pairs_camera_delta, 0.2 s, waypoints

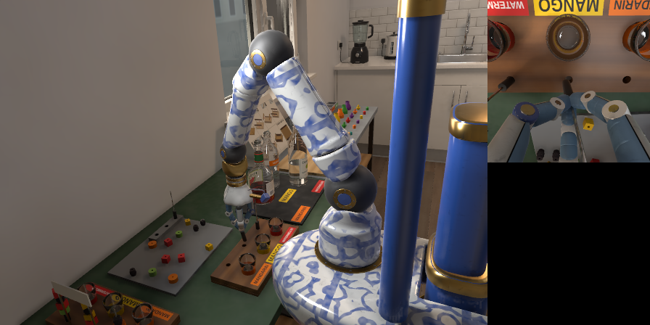R -8 196 1101, 9 92 39, -85 28 -45, 0, tips 0 -5 146, 8 5 146, -6 4 146. Base. Camera 707, -9 -92 -39

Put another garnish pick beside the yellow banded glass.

position x=+3 y=+5 z=+4 rotation rx=-4.2 ry=-2.1 rz=+5.9 thumb thumb_x=+0 thumb_y=+5 thumb_z=-3 index index_x=-10 index_y=-4 index_z=-5 middle middle_x=+9 middle_y=-3 middle_z=-4 | base forward=+0 left=+0 turn_left=+0.0
